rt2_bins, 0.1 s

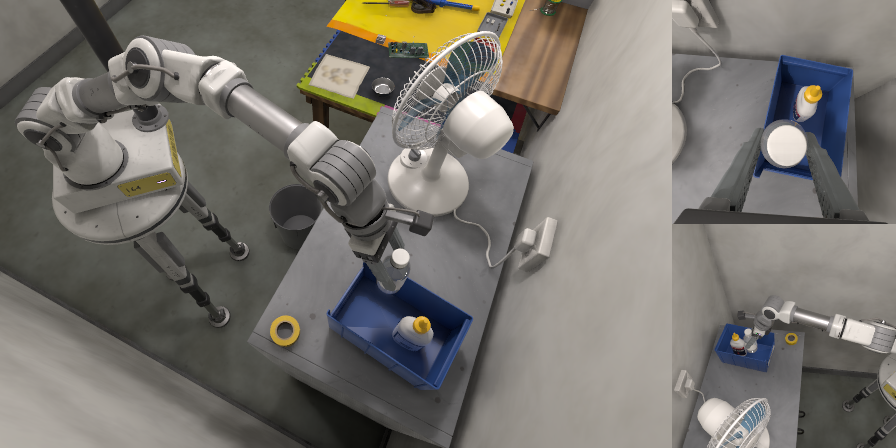R 538 536 217, 31 31 -90, 69 -72 -1, 47. Camera 702 364 810, -42 16 -89, 33 94 1

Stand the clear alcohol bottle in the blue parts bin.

0 134 123 127 128 128 128 113
